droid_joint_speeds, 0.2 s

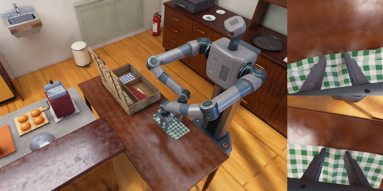R joints 86 17 -122 122 56 -69 115, 453 -53 15, 18 0 -98, 0 100 0, 46. L joints 86 3 -118 81 -90 62 79, 592 -50 13, 0 0 -100, 0 -100 0, 46. Torso joints 801. Base. Camera 1287 687 1403, -39 -58 -71, -82 58 -1

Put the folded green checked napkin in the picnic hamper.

[-0.01, 0.00, -0.01, -0.01, -0.01, 0.01, -0.01, 0.64, 0.00, 0.00, 0.00, -0.01, 0.00, 0.00, -0.01, 0.64, 0.000, 0.000, 0.000, 0.00]
